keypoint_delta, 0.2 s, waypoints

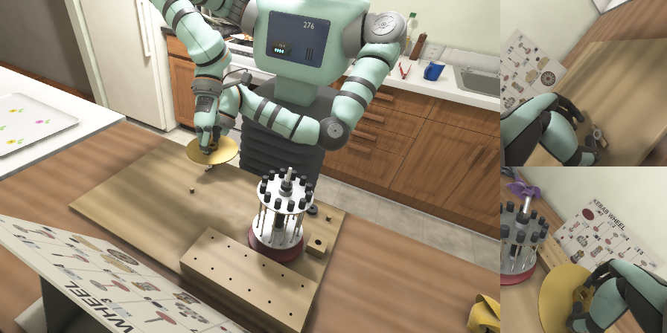R -58 346 487, 14 99 -2, -23 1 -97, 14, tips 14 21 91, 14 57 92, 5 38 53. L -85 498 639, 0 100 0, 55 0 83, 14, tips 14 -21 91, 15 -58 91, 5 -37 62. Base. Camera 541, 5 62 78, 100 -7 0

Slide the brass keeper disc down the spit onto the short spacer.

R540482475498499484505499511t500503499i501494498 L500500499503500505498500498t500500500i500500500m500500499 B500500500
